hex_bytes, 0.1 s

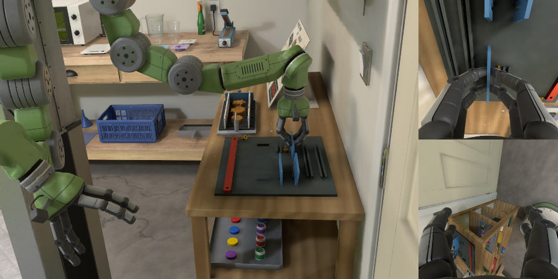R -237 511 699, 60 80 -2, -80 60 -1, 126, tips 18 -74 147, 18 74 147, -18 74 147, -18 -74 147. L 218 589 1237, 1 99 12, -99 0 10, 0, tips 18 8 146, 18 -7 147, -18 -7 146, -18 8 146. Base. Camera 640, -3 42 91, 100 6 0

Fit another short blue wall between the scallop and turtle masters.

8008008008008008000008008008008008008008008008008008008007EE807794800800800FEF800800800800800800800800800800800800800800800
